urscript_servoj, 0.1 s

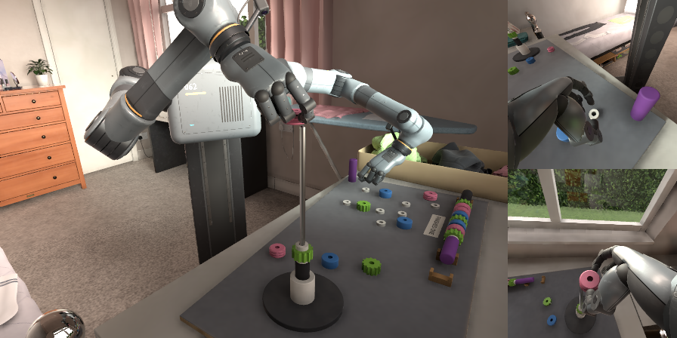R joints 69 23 -29 92 55 -91 62, 627 64 379, -16 45 -88, 98 16 -10, 19, tips 17 22 108, 26 70 109, 6 45 63, -14 42 56. L joints -51 71 30 106 114 -91 -73, 191 497 50, -43 -6 -90, -34 93 10, 16, tips 17 -23 108, 26 -69 109, 6 -44 75, -13 -40 67. Torso joints 609. Base. Camera 1114 -111 489, -92 20 -34, 23 97 -5
servoj([1.2056, 0.3959, -0.5022, 1.6076, 0.9555, -1.5871, 1.0794]) # right
rq_move(204) # right
set_thumb([0.017, 0.022, 0.108]) # right
set_index([0.026, 0.070, 0.109]) # right
set_middle([0.006, 0.045, 0.063]) # right
set_ring([-0.014, 0.042, 0.056]) # right
servoj([-0.8832, 1.2356, 0.5320, 1.8567, 1.9882, -1.5896, -1.2803]) # left
rq_move(212) # left
set_thumb([0.017, -0.023, 0.108]) # left
set_index([0.026, -0.069, 0.109]) # left
set_middle([0.006, -0.044, 0.075]) # left
set_ring([-0.013, -0.040, 0.067]) # left
set_torso([0.609])
set_base([0.000, 0.000, 0.0000])

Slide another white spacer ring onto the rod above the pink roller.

servoj([1.2096, 0.3753, -0.5150, 1.6055, 0.9439, -1.5813, 1.0999]) # right
rq_move(245) # right
set_thumb([0.018, 0.028, 0.106]) # right
set_index([0.026, 0.063, 0.106]) # right
set_middle([0.006, 0.045, 0.064]) # right
set_ring([-0.013, 0.042, 0.056]) # right
servoj([-0.8305, 1.2278, 0.4340, 1.8614, 1.9515, -1.5328, -1.2736]) # left
set_middle([0.006, -0.044, 0.074]) # left
set_base([0.000, 0.000, -0.0001])
